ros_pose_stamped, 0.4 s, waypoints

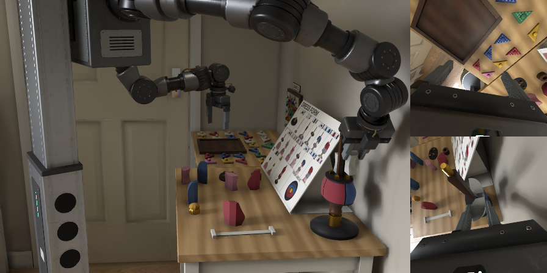R 477 -617 228, 28 52 -81, 88 -48 0, 30. L 571 134 141, 0 0 -100, 0 -100 0, 110. Base. Camera -397 -1294 556, 52 81 -26, 84 -53 1
right_pose: {position: {x: 0.4770, y: -0.6173, z: 0.2284}, orientation: {x: -0.819, y: -0.484, z: -0.266, w: 0.159}}
right_gripper: {position: 0.0298}
left_pose: {position: {x: 0.5714, y: 0.1345, z: 0.1408}, orientation: {x: 1.000, y: 0.000, z: 0.000, w: 0.001}}
left_gripper: {position: 0.1100}
base: {forward: 0.0000, left: 0.0000, turn_left: 0.000}

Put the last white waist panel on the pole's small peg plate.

right_pose: {position: {x: 0.4888, y: -0.6117, z: 0.2282}, orientation: {x: -0.819, y: -0.483, z: -0.266, w: 0.157}}
right_gripper: {position: 0.0250}
left_pose: {position: {x: 0.5704, y: 0.1338, z: 0.1413}, orientation: {x: 1.000, y: 0.000, z: 0.000, w: 0.001}}
base: {forward: 0.0005, left: -0.0001, turn_left: 0.000}
